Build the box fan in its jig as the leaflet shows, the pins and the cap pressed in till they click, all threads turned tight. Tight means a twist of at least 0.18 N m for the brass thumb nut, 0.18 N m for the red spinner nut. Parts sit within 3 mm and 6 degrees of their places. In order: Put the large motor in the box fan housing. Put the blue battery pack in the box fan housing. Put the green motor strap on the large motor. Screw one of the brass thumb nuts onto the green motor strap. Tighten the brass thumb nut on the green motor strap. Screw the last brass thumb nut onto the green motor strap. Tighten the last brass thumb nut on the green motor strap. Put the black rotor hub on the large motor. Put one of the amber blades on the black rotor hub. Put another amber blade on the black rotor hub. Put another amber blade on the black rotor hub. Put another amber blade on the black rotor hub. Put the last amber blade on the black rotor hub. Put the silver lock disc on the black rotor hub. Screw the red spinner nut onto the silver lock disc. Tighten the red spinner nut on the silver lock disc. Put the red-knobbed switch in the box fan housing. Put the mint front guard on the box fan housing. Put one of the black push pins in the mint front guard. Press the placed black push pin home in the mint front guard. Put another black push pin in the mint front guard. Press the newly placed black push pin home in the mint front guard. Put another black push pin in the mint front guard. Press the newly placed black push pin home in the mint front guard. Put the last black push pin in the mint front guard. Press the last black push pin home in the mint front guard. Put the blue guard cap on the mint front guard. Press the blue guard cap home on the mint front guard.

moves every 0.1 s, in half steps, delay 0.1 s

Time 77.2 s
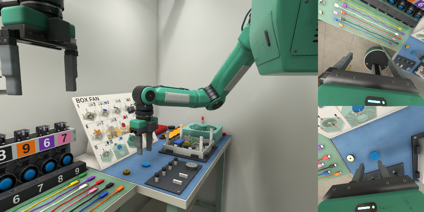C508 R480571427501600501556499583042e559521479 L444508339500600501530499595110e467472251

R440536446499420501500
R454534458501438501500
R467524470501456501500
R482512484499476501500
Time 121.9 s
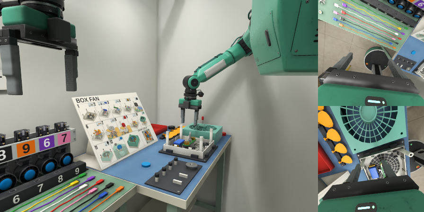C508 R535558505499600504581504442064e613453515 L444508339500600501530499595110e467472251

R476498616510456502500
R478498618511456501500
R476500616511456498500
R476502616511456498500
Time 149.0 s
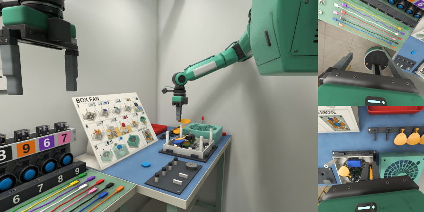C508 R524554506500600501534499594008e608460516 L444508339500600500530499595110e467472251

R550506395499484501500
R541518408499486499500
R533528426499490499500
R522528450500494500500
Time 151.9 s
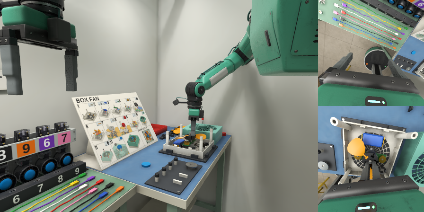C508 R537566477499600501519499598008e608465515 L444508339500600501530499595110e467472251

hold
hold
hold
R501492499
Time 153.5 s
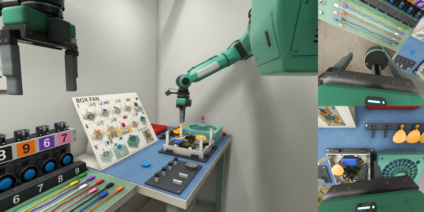C508 R527558513499600501534500594018e610458516 L444508339500600501530499595110e467472251

R466542620501516499500e449550500
R465552613501516499500
R471558602500514500500
R475550585501512501500
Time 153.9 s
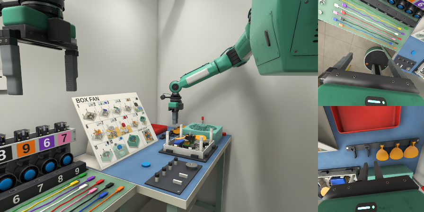C508 R519567537501600500544500590018e601468516 L444508339500600500530499595110e467472251

R483536562503508500500
R491520538503504500500
R496508517503502500500
R498502504
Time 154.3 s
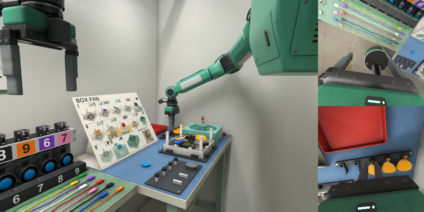C508 R516574549500600500549500587018e592477514 L444508339500600500530499595110e467472251

R500498500
hold
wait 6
R501502499
R503506497
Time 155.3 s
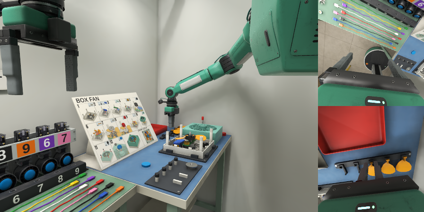C508 R516574550500600501549499587018e591477514 L444508339500600500530499595110e467472251

R503514497
R504520496
R503518497
R503510497
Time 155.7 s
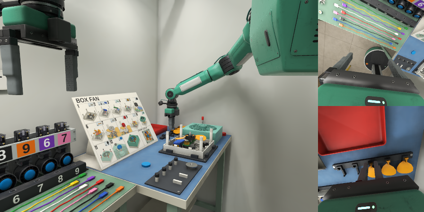C508 R516577550500600500549499587018e591479513 L444508339500600500530499595110e467472251

R501502499
hold
hold
R500498497500502500482
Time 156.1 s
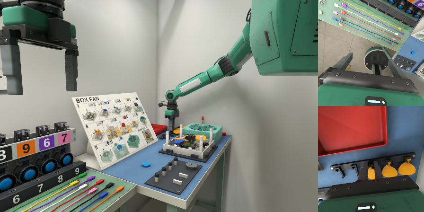C508 R517579550500600500549499587018e590480513 L444508339500600500530499595110e467472251

hold
R501498499500500500500
hold
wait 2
R502490496
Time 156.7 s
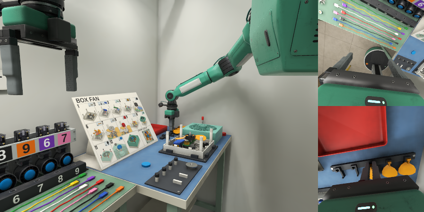C508 R517579550500600500549500587008e590480513 L444508339500600500530499595110e467472251

R502482496
R501478499
R503474497500498500500
R503458486500492500500
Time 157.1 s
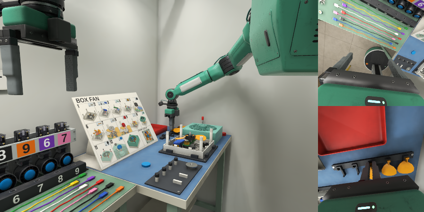C508 R517577550500600500549499587008e591479513 L444508339500600500530499595110e467472251

R507440475500486500500
R515426454500472500500
R522424432500458500500
R527432411500444500500
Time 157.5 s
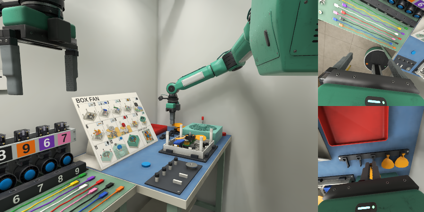C508 R518566545500600501539499592008e597471515 L444508339501600500530499595110e467472251

R529446398497434500500
R529466390497428500500
R531482385499426499500
R532494384500426500500
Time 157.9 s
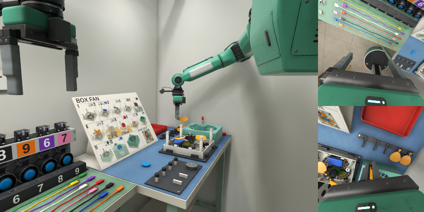C508 R523555526500600501496499600008e607460516 L444508339500600500530499595110e467472251

R532496384499426501500
R532502384497426500500
R531506388499428499500
R529518398500434500500
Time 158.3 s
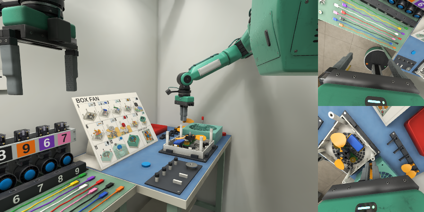C508 R529554502500600500446500584008e610456516 L444508339500600500530499595110e467472251

R524526413500444500500
R519530434500460500500
R513524455499472501500
R508514476499484501500
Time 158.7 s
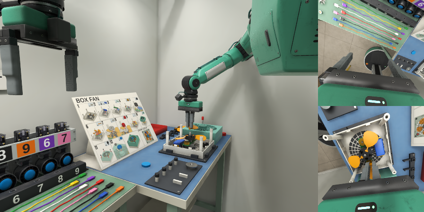C508 R534560484500600500417500556008e609460516 L444508339500600501530499595110e467472251

R505506487
hold
hold
hold
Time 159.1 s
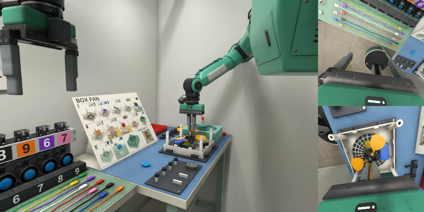C508 R535562481500600500413500550008e609462515 L444508339500600501530499595110e467472251

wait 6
R501506499500498500500
R503512497
R503512497
R501508499
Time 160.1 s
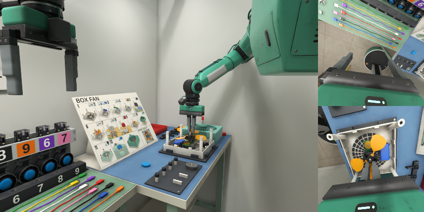C508 R535564481500600500413500549008e608463515 L444508339500600501530499595110e467472251

R501512499
R500514497
R500510497
hold
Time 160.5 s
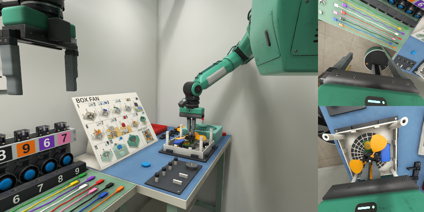C508 R535566481500600500413500549008e608464515 L444508339500600501530499595110e467472251

hold
R501500499500500500510
hold
hold
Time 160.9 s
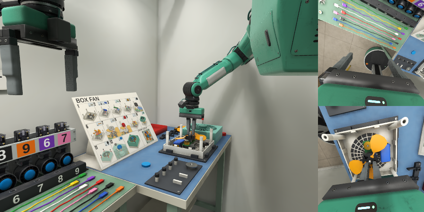C508 R535566481500600500413500549018e608465515 L444508339500600501530499595110e467472251

hold
R503498497
R503490497
R503480500
R501466504500502500500
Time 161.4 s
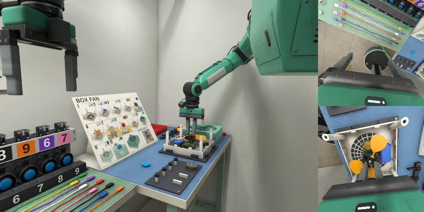C508 R535566481500600500413500549018e608464515 L444508339500600500530499595110e467472251

R499456511501506499500
R496460528501516499500
R493474549500528500500
R489488575500542500500
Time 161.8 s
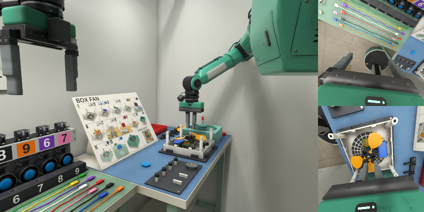C508 R535559484500600500415500553018e610460516 L444508339500600501530499595110e467472251

R487494596500554500500
R487498607500562500500
R485496614501564501500
R483498615503566500500
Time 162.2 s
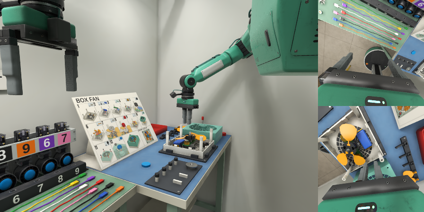C508 R532557502500600500440501580018e611456516 L444508339500600501530499595110e467472251

R483500615501566499500
R483510615500566500500
R483520615501566501500e467532503
R483536615503566500500
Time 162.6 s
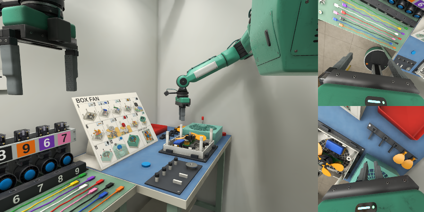C508 R528558527500600500483501599018e609458516 L444508339500600501530499595110e467472251

R483548615503564500500
R487556604501558499500
R486552591503552500500
R491540568503540500500
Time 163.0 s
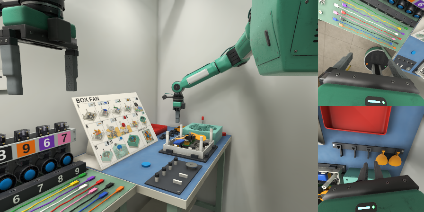C508 R525567551500600500529500596018e600469515 L444508339500600500530499595110e467472251

R494524546503528500500
R497510524503516500500
R498504510
hold
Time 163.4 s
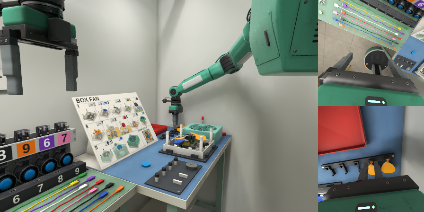C508 R523574562500600500550500587018e592477514 L444508339500600500530499595110e467472251

hold
R501496499500500500500
hold
hold
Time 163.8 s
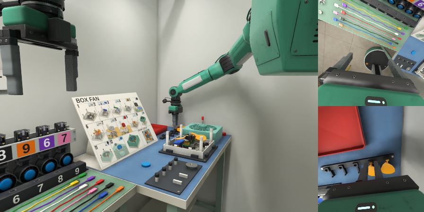C508 R523574562501600500550499587018e591477514 L444508339500600500530499595110e467472251

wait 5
R502502496
R502506496
R503514494500498500500
R504520496
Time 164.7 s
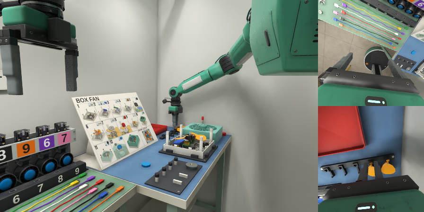C508 R523575562501600500550499587018e591478514 L444508339500600500530499595110e467472251

R503518494
R502510496
R501502499
hold
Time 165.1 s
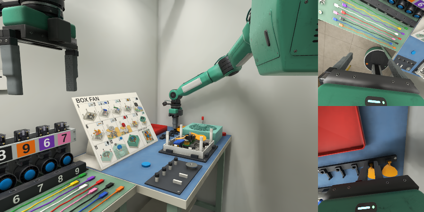C508 R524579562501600500549500587018e590480513 L444508339500600500530499595110e467472251

hold
R502498496501500501482
hold
hold
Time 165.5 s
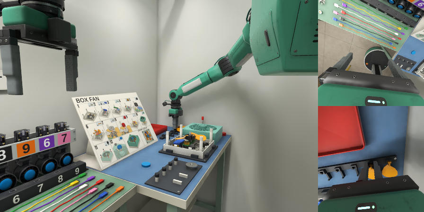C508 R524579562500600500549499587009e590480513 L444508339500600500530499595110e467472251

R501496499
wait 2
R501490499
R501484499
R501476499
